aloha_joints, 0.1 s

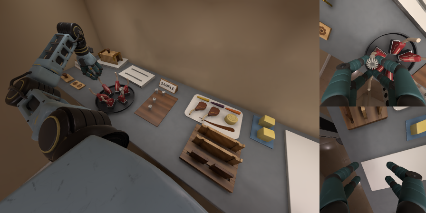R joints 119 74 -100 120 106 -102 55, 385 -294 219, 0 0 -100, 99 -14 0, 59, tips 19 -38 131, 19 38 131, -19 37 131, -19 -37 131. L joints -54 71 77 78 -106 108 -79, 257 682 148, 0 0 -100, 68 -74 0, 9, tips 19 12 131, 19 -14 131, -19 -6 130, -19 6 130. Torso joints 716. Base. Head 41 52. Camera 109 51 529, 47 41 -79, 66 -75 0
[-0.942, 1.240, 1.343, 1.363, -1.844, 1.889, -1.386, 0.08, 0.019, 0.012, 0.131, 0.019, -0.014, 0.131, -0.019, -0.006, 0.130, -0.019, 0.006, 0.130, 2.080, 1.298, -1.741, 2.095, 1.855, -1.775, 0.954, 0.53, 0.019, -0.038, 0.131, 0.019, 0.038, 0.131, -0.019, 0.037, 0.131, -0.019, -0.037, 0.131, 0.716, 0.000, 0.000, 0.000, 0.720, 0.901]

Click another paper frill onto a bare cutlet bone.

[-0.943, 1.234, 1.337, 1.368, -1.843, 1.881, -1.385, 0.00, 0.019, 0.004, 0.128, 0.019, 0.002, 0.125, -0.019, 0.006, 0.124, -0.019, -0.006, 0.124, 2.080, 1.298, -1.741, 2.095, 1.855, -1.775, 0.954, 0.53, 0.019, -0.038, 0.131, 0.019, 0.038, 0.131, -0.019, 0.038, 0.131, -0.019, -0.038, 0.131, 0.716, 0.000, 0.000, 0.000, 0.719, 0.901]
